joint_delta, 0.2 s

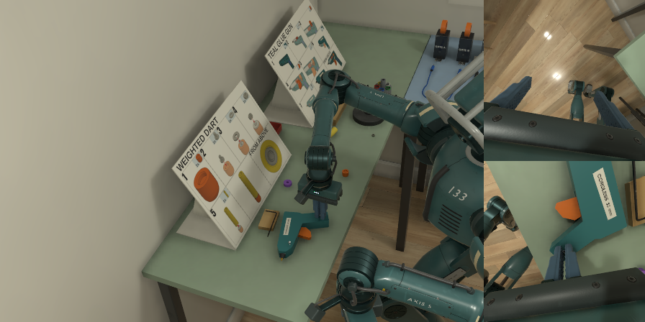R joints 102 45 -97 117 -82 88 -164, 391 -157 861, -1 -1 -100, 82 -57 0, 6. L joints 144 54 -126 90 119 -101 29, 440 346 1043, 0 0 -100, 0 -100 0, 110. Torso joints 263. Base. Camera 637 961 2068, -3 -76 -65, -99 13 -10

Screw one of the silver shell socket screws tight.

R503498496500501500747494 L500500500500500500500500 B500500500
